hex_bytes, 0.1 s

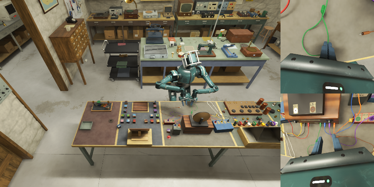R 547 1448 1243, 25 89 -39, -96 16 -24, 31. L 715 1640 1408, -13 95 -29, -91 0 41, 2. Base. Camera 2500, -1 71 71, 100 2 0

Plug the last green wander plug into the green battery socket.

800800800800800800B6B79A8078447EB7FB825FFF800800800
